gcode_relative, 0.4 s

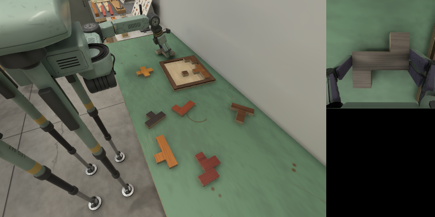R 691 413 28, 34 4 -94, 11 -99 0, 107. Base. Camera 270 -562 598, 24 62 -75, 92 -39 -2

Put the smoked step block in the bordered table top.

G91 G1 X7.6 Y-52.3 Z57.2 A6.6 B1.8 C-0.6 S97.2
